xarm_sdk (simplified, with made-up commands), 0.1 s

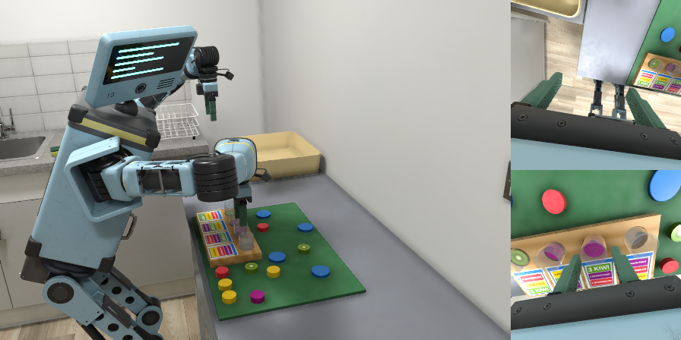R 407 -194 93, 0 0 -100, 5 -100 0, 47. L 398 216 327, 0 0 -100, 0 -100 0, 100. Base. Camera 170 -1415 717, 22 91 -35, 97 -25 -4
right.set_servo_cartesian([407.2, -193.8, 92.6, 179.9, 0.3, 2.9])
right.set_gripper_position(367)
left.set_servo_cartesian([397.7, 216.0, 326.9, 179.9, 0.0, 0.1])
left.set_gripper_position(773)
base.move(0.0, 0.0, 0.0)

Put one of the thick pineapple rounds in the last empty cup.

right.set_servo_cartesian([414.8, -225.9, 100.1, 180.0, 0.2, 2.9])
left.set_servo_cartesian([397.5, 216.0, 327.1, 179.9, 0.0, 0.1])
base.move(-0.1, 0.1, 0.0)
